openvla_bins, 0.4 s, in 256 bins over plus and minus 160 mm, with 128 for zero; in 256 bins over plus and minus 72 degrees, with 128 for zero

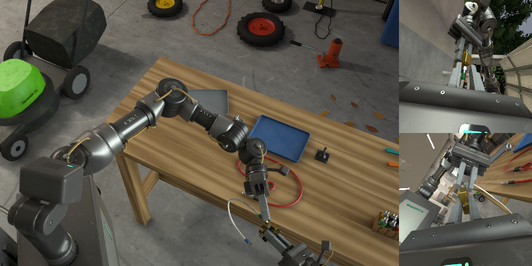R 204 291 1126, -66 -59 45, 58 -3 81, 16. L 194 245 1138, 13 89 -43, -25 -39 -89, 20. Camera 2046, -1 -60 -80

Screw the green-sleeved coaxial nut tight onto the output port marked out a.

128 128 128 128 128 128 0 129 129 131 102 105 146 20
